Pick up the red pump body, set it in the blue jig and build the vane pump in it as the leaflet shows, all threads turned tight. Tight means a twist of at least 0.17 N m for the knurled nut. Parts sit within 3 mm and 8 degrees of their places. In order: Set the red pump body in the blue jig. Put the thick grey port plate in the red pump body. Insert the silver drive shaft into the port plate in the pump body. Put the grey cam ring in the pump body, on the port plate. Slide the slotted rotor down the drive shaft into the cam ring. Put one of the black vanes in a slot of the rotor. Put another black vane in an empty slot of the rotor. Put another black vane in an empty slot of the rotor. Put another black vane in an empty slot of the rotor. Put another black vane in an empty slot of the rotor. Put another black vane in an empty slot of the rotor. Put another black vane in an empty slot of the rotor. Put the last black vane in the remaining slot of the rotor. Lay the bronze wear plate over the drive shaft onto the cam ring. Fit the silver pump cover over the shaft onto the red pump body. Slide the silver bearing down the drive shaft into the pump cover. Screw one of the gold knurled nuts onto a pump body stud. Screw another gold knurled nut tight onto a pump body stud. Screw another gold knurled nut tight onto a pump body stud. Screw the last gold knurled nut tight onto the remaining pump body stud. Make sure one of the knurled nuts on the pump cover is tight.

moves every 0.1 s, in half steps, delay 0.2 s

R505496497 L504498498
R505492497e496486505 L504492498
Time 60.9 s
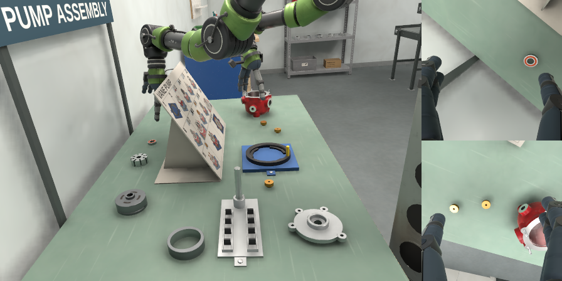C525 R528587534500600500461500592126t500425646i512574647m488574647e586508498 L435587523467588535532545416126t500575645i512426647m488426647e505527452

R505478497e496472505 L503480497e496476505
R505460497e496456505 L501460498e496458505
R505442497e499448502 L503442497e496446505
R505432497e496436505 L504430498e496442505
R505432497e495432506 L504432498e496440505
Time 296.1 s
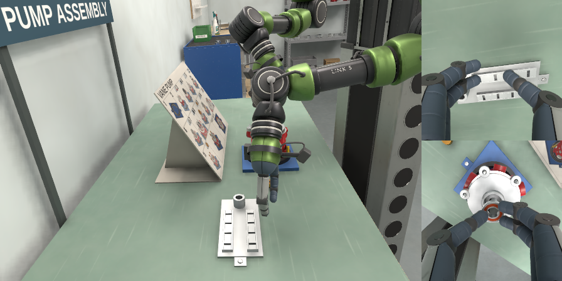C525 R531580464500600500430500572013t500486644i512517646m488517646e578524539 L517605387500600500470500405030t500524646i512477646m488478646e606529404

hold
hold
R500518500
R500534500
R500542500
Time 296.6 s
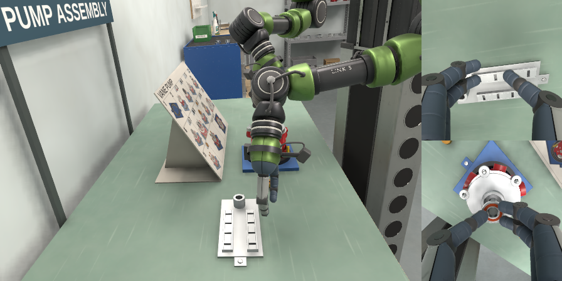C525 R531580464500600500430500572013t500486644i512517646m488517646e578524539 L517605387500600500470500405030t500524646i512477646m488478646e606529404

R501536498i500496499
R501522498t500501499i500499499m500497499
Rt500494501i500503500m500502500
R500504500t500489502i500507501m500506501
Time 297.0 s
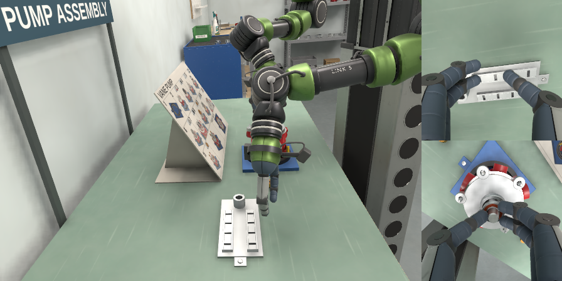C525 R531587465500600500430500572013t500487644i512517646m488518646e578524539 L517605387500600500470500405030t500524646i512477646m488478646e606529404

Rm500507500
Rt500493501
Rt500497500m500502500
hold
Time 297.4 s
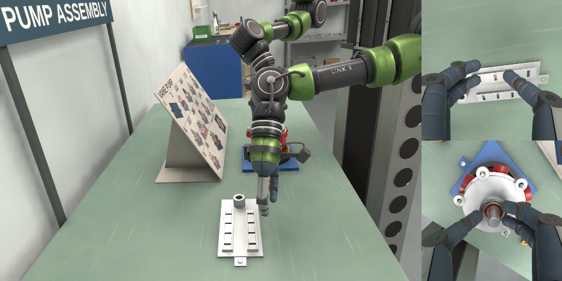C525 R531588464500600499430500572029t500477646i512523646m488523646e578524539 L517605387500600500470500405030t500524646i512477646m488478646e606529404

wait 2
R500478500 L513500479500488500500
R500456500500498500500t500501500i500499500 L525500456500474500500
R500438500498490506500m500499500 L546502423500456500500
R499434502495478512500 L560502398500442500500
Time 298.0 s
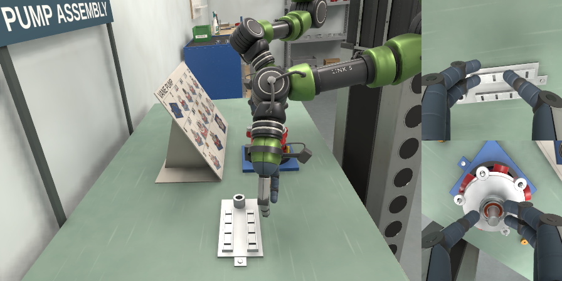C525 R531585464500600499430500572032t500475646i512523647m488524647e578524539 L518605385500600500476500403030t500524646i512477646m488478646e606529405

R492442503492456525500 L572504377498430499500
R482456506488436535500 L578502364498422499500
R471470509489422540500 L584504358497418497500
R465482512490416542500 L584502355497418497500
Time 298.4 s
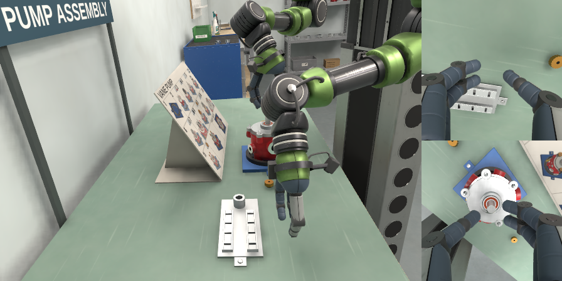C525 R529575465489599494417494556030t500476646i512523647m488523646e579523541 L529606366500600501512501401030t500524646i512477646m488478646e604529414

R463492515494414543500 L585504357497418497500
R463500515497412543500 L585502354497418497500
R464506517500410540500 L586502355497418497500
R469510518503410540500 L586502355497420497500
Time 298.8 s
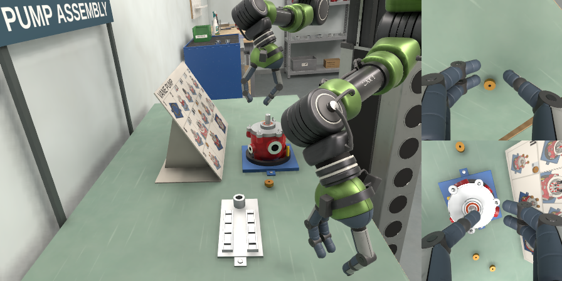C525 R522573467472593479404473511030t500476646i512523647m488523646e581521542 L543607342500600501556501417030t500524646i512477646m488478646e592531416

R472516520505410536500 L583502362498424499500
R476518522508410536500 L578500374498430499500
R477520523511408536500 L562498398498444499500
R479520524512408535500 L547498424498458499500
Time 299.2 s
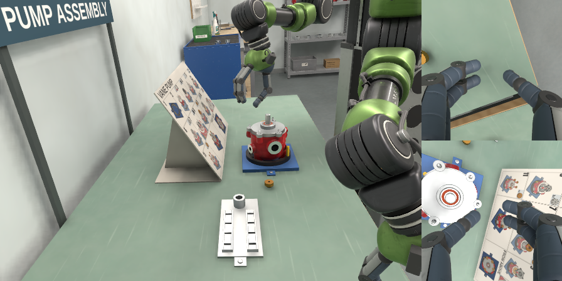C525 R517575469467587463419454463030t500476646i512523647m488523646e584520542 L557607320500600501586501449030t500524646i512477646m488478646e580532403

R479518524515408532500 L527498457498476499500
R481518525516410530500 L513498479498488499500
R482516524520408528500
R482516524522408527500
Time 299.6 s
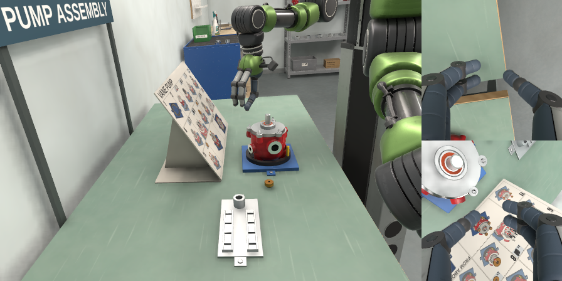C525 R513578473473584453459446426030t500476646i512523647m488523646e587520541 L563607310500600501594501466030t500524646i512477646m488478646e576532394

R483514522523408525500
R483512520524408524500
R483510517526408522500
R483508517526408522500
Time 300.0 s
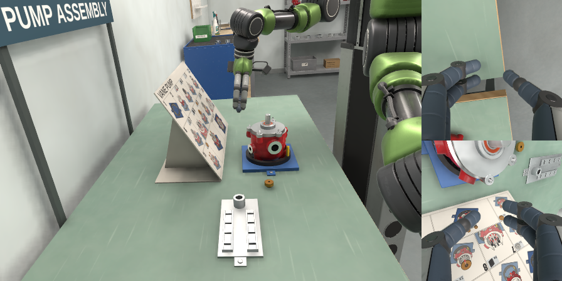C525 R510581476486587452511454412030t500476646i512523647m488523646e588520540 L563607310500600500594500467030t500524646i512477646m488478646e576532394

R483506517525408519500
R484504515527408518500
R484502512528410519500
R482500511530410518500
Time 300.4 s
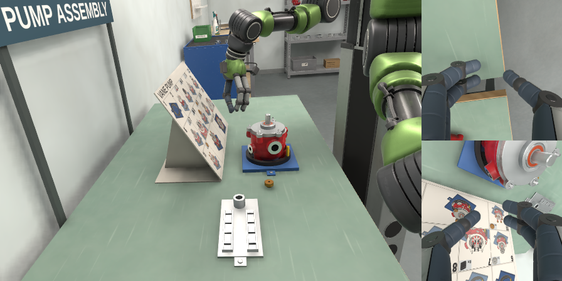C525 R508582479500592462560470426030t500476646i512523647m488523646e588520538 L563607309500600500594500467030t500524646i512477646m488478646e576532394

R484498510530410518500
R485496508530410518500
R488496508530410518500
R488494508530412518500
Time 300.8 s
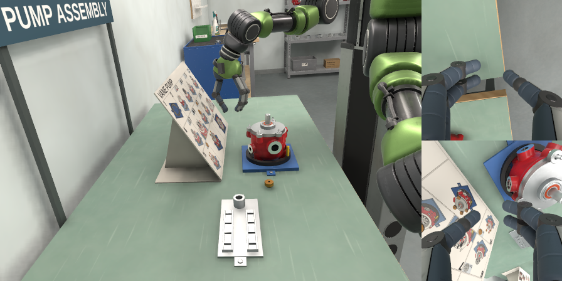C525 R505582480506598480592487464030t500476646i512523647m488523646e586521538 L563607309500600500594500467030t500524646i512477646m488478646e576532394

R491496508527426515500
R493496505521442513500
R496498505513464509500
hold
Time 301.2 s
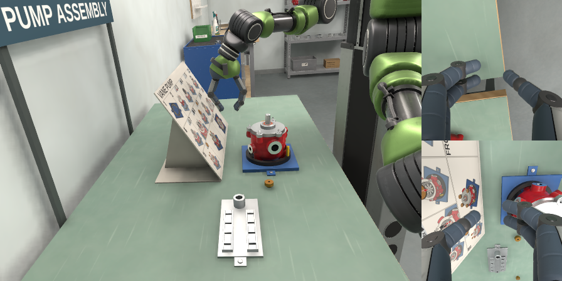C525 R503581482501600499599499510030t500476646i512523647m488523646e585521540 L563607309500600500594500467030t500524646i512477646m488478646e576532394

hold
hold
hold
hold
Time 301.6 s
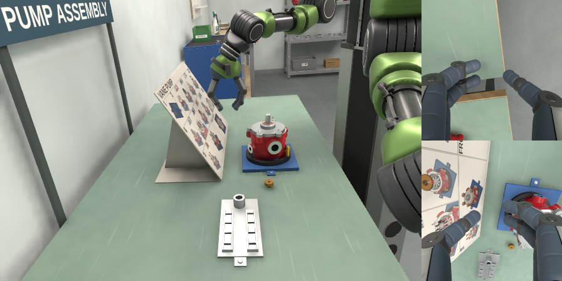C525 R503581482500600500599500515030t500476646i512523647m488523646e585520541 L563607309500600500594500467030t500524646i512477646m488478646e576532394

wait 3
B498500497
B493500487
R503500503 B485500472
B478499457
B471499445
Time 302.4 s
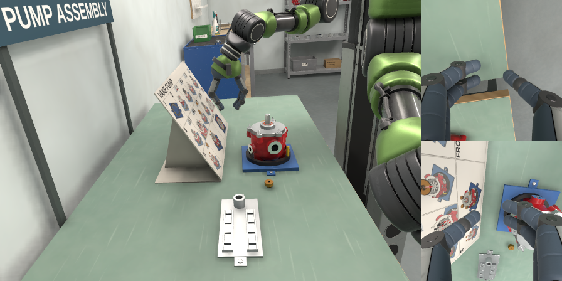C525 R505582486500600500599500511030t500476646i512523647m488523646e591520541 L559608311500600500593500463030t500524646i512477646m488478646e576532395

B466500436
B463501429
B462501426
B462501426
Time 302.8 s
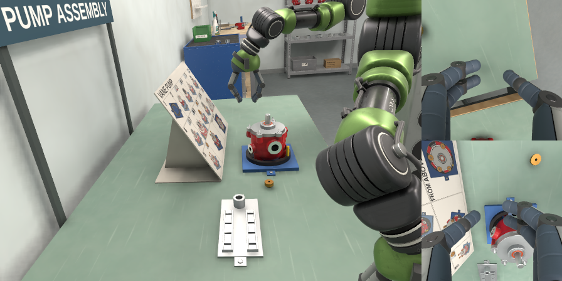C525 R525581504500600500600500492030t500476646i512523647m488523646e619520542 L546607322500600500585500447030t500524646i512477646m488478646e577532401

B464501429
B468501436
L500500500 B473500446
B479499459
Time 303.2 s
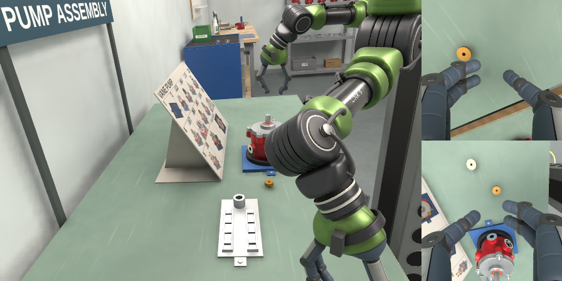C525 R553581519500600500595500470030t500476646i512523647m488523646e650520536 L532607337500600500570500429030t500524646i512477646m488478646e580532407

B486499473
B493500488
hold
hold
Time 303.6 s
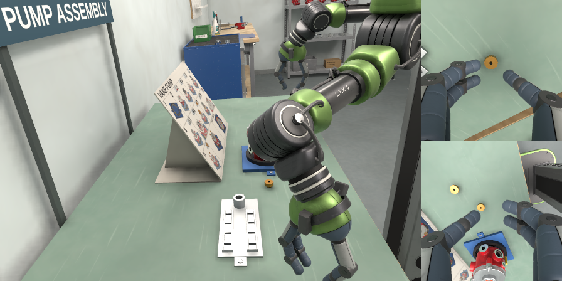C525 R562581523500600500593500464030t500476646i512523647m488523646e662520532 L529607343500600500565500424030t500524646i512477646m488478646e581532409

hold
hold
hold
hold
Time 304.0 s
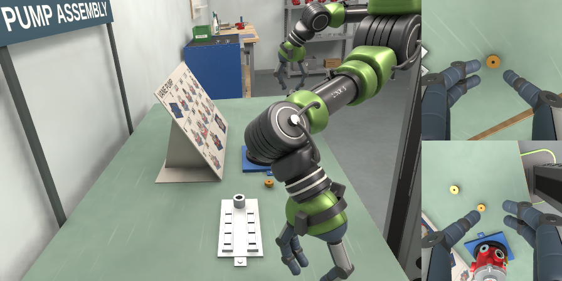C525 R561581522500600500593500464030t500476646i512523647m488523646e662520532 L528607342500600500565500424030t500524646i512477646m488478646e581532409

L507512501
L508528499
L508542499
L506546500499500502500
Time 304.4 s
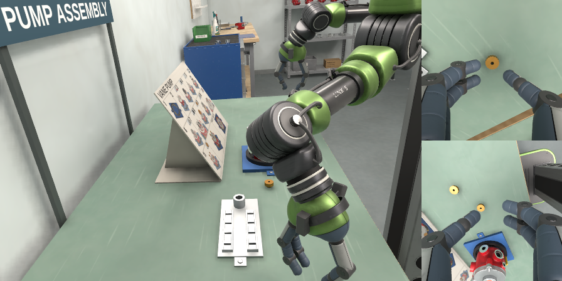C525 R561581523500600500593500464030t500476646i512523647m488523646e662520532 L529609343500600500565500424030t500524646i512477646m488478646e581532409

L504540501
L504532501
L503518500
hold
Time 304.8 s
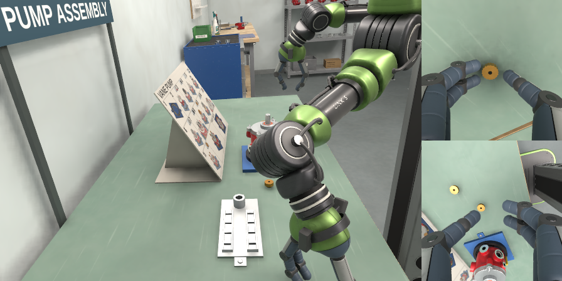C525 R561581522500600500593500464030t500476646i512523647m488523646e662520532 L529617342500600500566500424030t500524646i512477646m488478646e580532408

hold
L502500501t500495500i500504500m500503500
Lm500504500
Lt500495500i500504500
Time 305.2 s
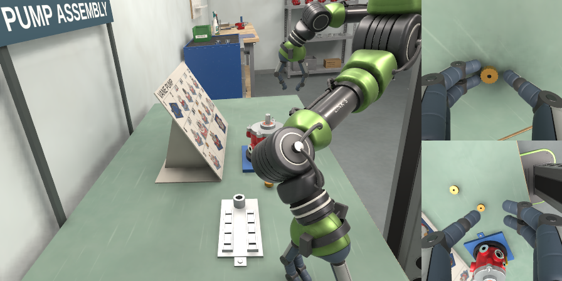C525 R561581522500600500593500464030t500476646i512523647m488523646e662520532 L530617342500600500566500424028t500523646i512478646m488478646e580531408

Lt500495500i500504500m500504500
Lt500495500i500504500m500504500
Lt500495500i500504500m500504500
Lt500500499i500505500m500499500
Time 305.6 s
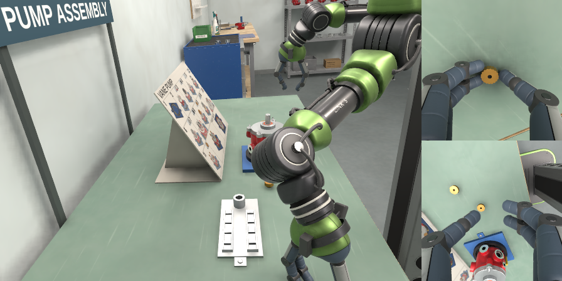C525 R561581522500600500593500464030t500476646i512523647m488523646e662520532 L530617342500600500566500424018t500517646i512483646m488482646e580531408

Lt500496498i500502499m500502499
Lt500491497i500505498m500506498
Lt500489497i500505498m500508498
L500498500t500491497i500506498
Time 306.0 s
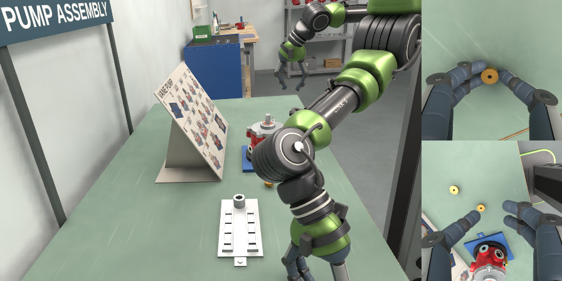C525 R561581522500600500593500464030t500476646i512523647m488523646e662520532 L530617342500600500566500424015t500516645i512484647m488482646e580532408

L500492500
L500486500
L502482501m500508497
L502482501
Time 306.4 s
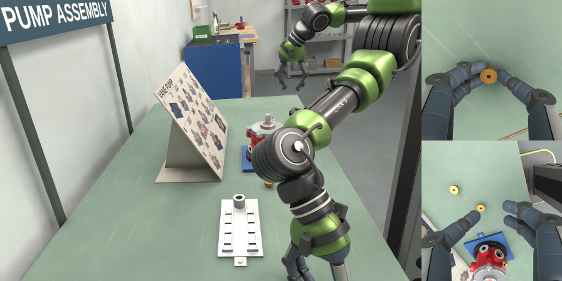C525 R561581522500600500593500464030t500476646i512523647m488523646e662520532 L529617342500600500565500424014t500515645i512484647m488483647e580532408

hold
hold
hold
Li500507497
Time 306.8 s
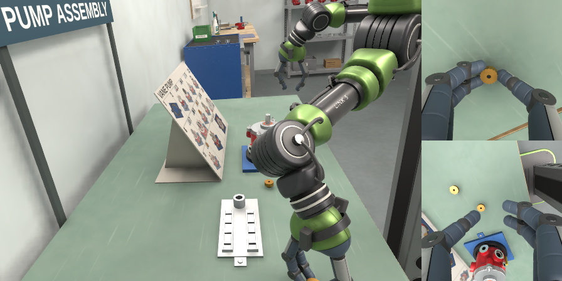C525 R561581522500600500593500464030t500476646i512523647m488523646e662520532 L529614342500600500566500424014t500515645i512484647m488483646e581532409

hold
Lt500491496i500508497m500508497
L502492513500504500500m500509497
L504484532500508500500
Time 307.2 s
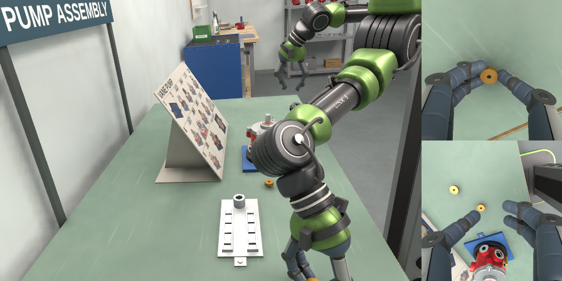C525 R561581522500600500593500464030t500476646i512523647m488523646e662520532 L529614342500600500565500424014t500515645i512484646m488483646e581532409

L506474563500516500500
L506462593500524500500
L508456621500532500500
L511452640500538500500t500490496i500508497m500510497
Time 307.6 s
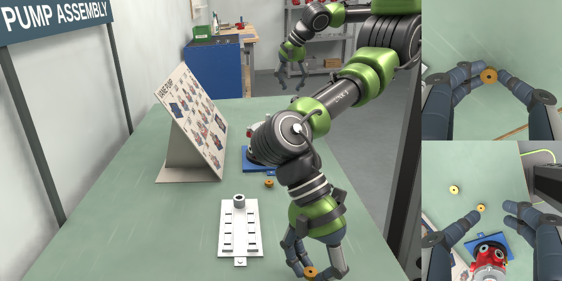C525 R561581522500600500593500464030t500476646i512523647m488523646e662520532 L530611351500600500560500420014t500515645i512484646m488483646e587532414

L513452649500540500500t500489496i500509497
L512452654502542501500
L512454654502542501500m500510496
L514456655502544501500
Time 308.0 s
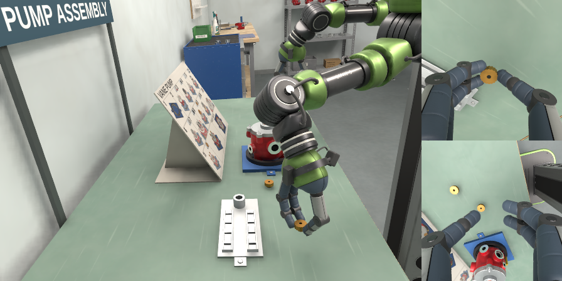C525 R561581523500600500593500464030t500476646i512523647m488523646e662520532 L531603375500600498540499408014t500515645i512484646m488483646e603531422

L514458655503544500500
L512460657504546501500
L512460657504546501500
L512458657504546501500
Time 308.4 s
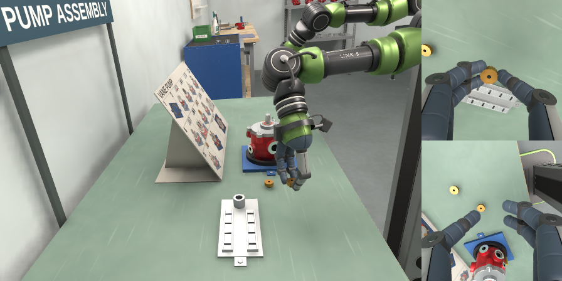C525 R561581523500600500593500464030t500476646i512523647m488523646e662520532 L533596401499600498516498401014t500515645i512484646m488483646e615529415

L512458657504546501500
L515458656504546501500
L513460652506544500500
L513462644504540498500
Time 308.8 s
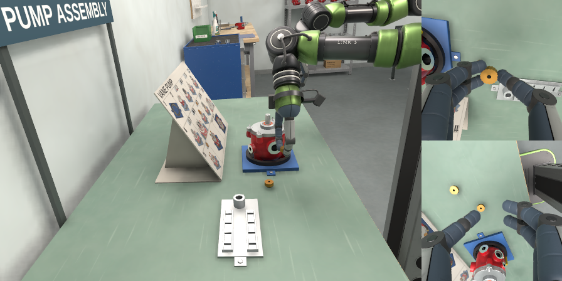C525 R561581523500600500593500464030t500476646i512523647m488523646e662520532 L534589426498600499489499401014t500515645i512484646m488483646e613528404

L511468624503534500500
L510474599503528500500
L507482565503518500500
L504490535
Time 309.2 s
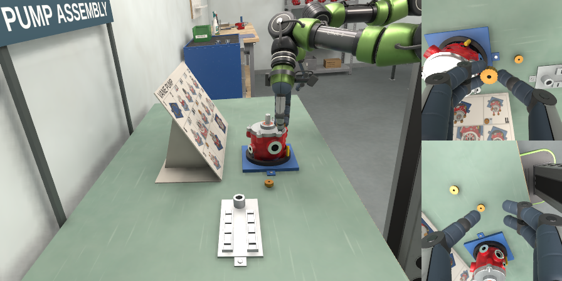C525 R561581523500600500593500464030t500476646i512523647m488523646e662520532 L536583448497600500469500405014t500515645i512484646m488483646e603530402

L501496514501504498500
hold
hold
hold
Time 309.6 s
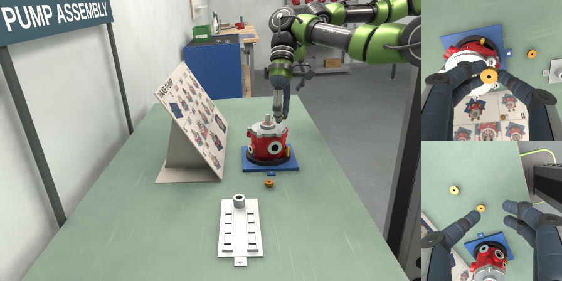C525 R561581523500600500593500464030t500476646i512523647m488523646e662520532 L537582452498600501465500406014t500515645i512484646m488483646e601531404

hold
L500514500498498499500
L498528499
L498532499497496497500
L498528499
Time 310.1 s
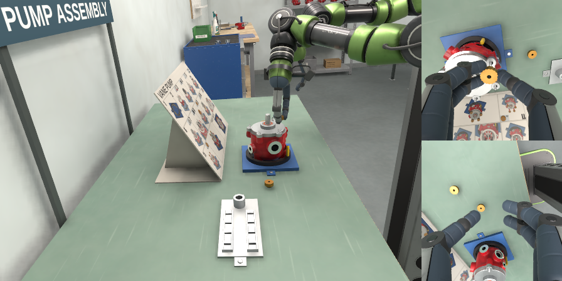C525 R561581523500600500593500464030t500476646i512523647m488523646e662520532 L536585452499600500465500406014t500515645i512484646m488483646e601531404

L500520500
L500516500
L501514498
L501512498
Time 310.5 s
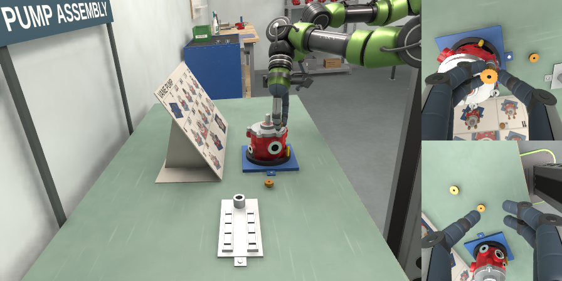C525 R561581523500600500593500464030t500476646i512523647m488523646e662520532 L536588452500600500467500406014t500515645i512484646m488483646e600531405

L501508498
hold
hold
hold
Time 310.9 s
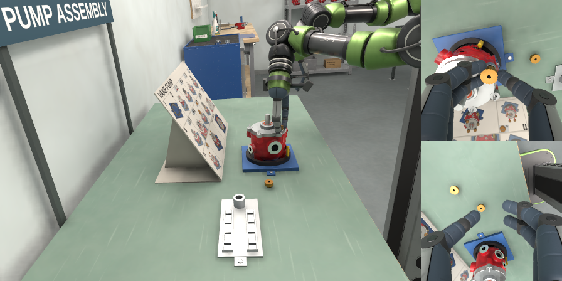C525 R561581523500600500593500464030t500476646i512523647m488523646e662520532 L536590452500600500466500406014t500515645i512485646m488483646e600531405

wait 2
L503498503t500490497
Lt500492497i500507497m500508497
L502498504t500493498i500506498m500507498
L503498503t500493498i500504499
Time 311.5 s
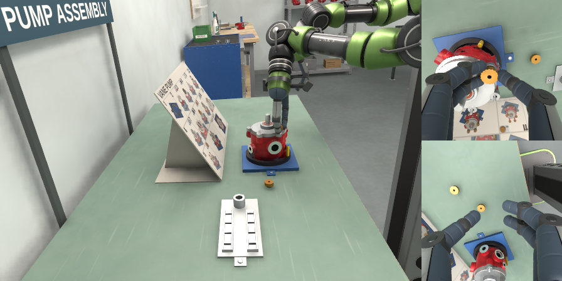C525 R561581523500600500593500464030t500476646i512523647m488523646e662520532 L536590452500600500467500406014t500516646i512485646m488484646e600531405

Lt500494498i500503499m500505498
Lt500494498m500504499
Lt500495498i500502499m500503499
Li500501499m500502499
L502498501500526500500t500496499
L502498501500570500500t500495498
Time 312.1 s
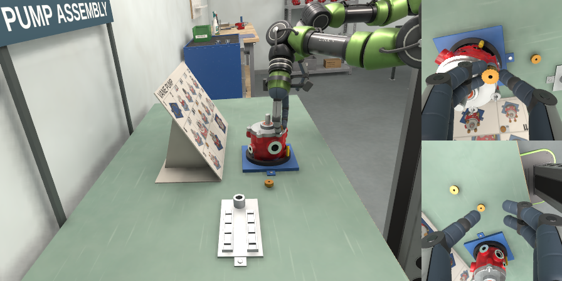C525 R561581523500600500593500464030t500476646i512523647m488523646e662520532 L536590452500600500467499406015t500517646i512485646m488484646e600531405

L502498501500610500500t500492497i500503499m500504499
L502498501500634500500t500491497m500504499
L502498501500642500500t500490496i500504499m500505498
L503498503500646500500
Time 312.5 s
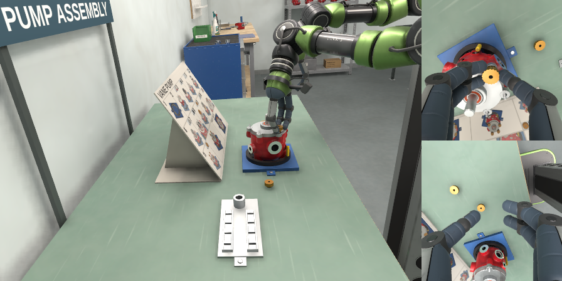C525 R561581523500600500593500464030t500476646i512523647m488523646e662520532 L536590453500600500426500433015t500517646i512486645m488485646e604530399

L503498503502640501500
L503498503502630501500m500504499
L503498503503612503500t500492497i500503499
L502498501503550503500t500497499i500501500m500501500
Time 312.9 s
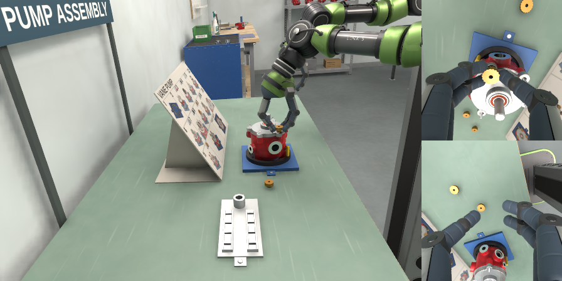C525 R561581522500600500593500464030t500476646i512523647m488523646e662520532 L536590453502600499400502507014t500517645i512486645m488485645e614526392

L503498500503480503500t500501500i500499500m500499500
L503498500502420501500t500502500i500498500m500498500
L500498500500384503500t500503500i500497500m500497500
L498500499500366503500t500503500i500496500m500496500
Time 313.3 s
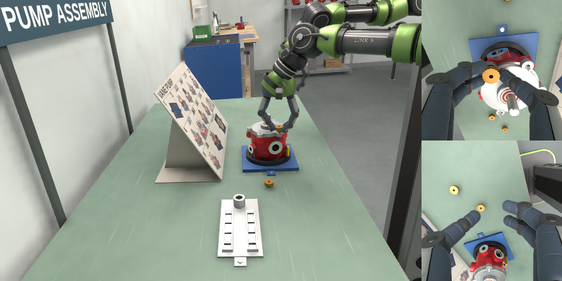C525 R561581523500600500593500464030t500476646i512523647m488523646e662520532 L537590453501600500400501506019t500520646i512484646m488483646e616525392

L498498499499358504500m500498500
L497498500499356502500t500498500i500498501m500499501
L500498500497354500500t500494498i500502500m500503500
L500498500497390500500t500495500i500503501m500504501
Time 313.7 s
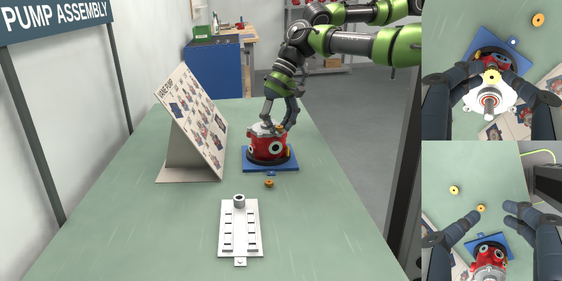C525 R561581523500600500593500464030t500476646i512523647m488523646e662520532 L536590453500600501420500440024t500522646i512481646m488481646e606529397

L500498500497474500500t500497499i500501500m500501500
L500498500498560499500t500493498i500504499m500503499
L501500498498616499500t500489495i500507497m500507497
L501498498498638499500t500489495
